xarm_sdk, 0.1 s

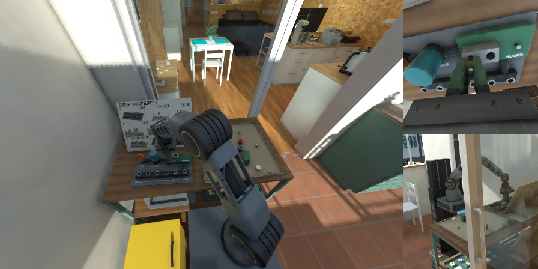R 471 284 87, 5 0 -100, -6 -100 0, 12. Base. Head -7 47. Camera 19 157 693, 68 -8 -73, -12 -99 0
arm.set_servo_cartesian([471.0, 284.1, 87.5, -179.9, -2.7, -3.4])
arm.set_gripper_position(112)
base.move(0.0, 0.0, 0.0)
head.move(-7.1, 47.0)

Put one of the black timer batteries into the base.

arm.set_servo_cartesian([471.0, 284.2, 82.3, -179.9, -2.7, -3.4])
arm.set_gripper_position(0)
base.move(-0.1, 0.0, 0.0)
